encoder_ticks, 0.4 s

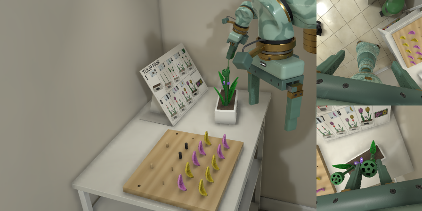R joints 86 139 -91 103 -114 77 -3, 80 -718 280, 19 -27 -94, -80 -60 1, 33. L joints 130 17 -107 83 162 -110 97, 446 64 471, 0 0 -100, 0 -100 0, 110. Torso joints 449. Base. Camera 826 552 817, -25 -85 -47, -94 33 -10
3025,3626,1018,3221,746,2926,2012,33,3532,2239,832,2996,3887,796,3150,110,449,0,0,2048

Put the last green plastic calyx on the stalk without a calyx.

3024,3616,1019,3199,756,2929,1998,29,3533,2239,832,2996,3887,796,3150,110,449,0,0,2048
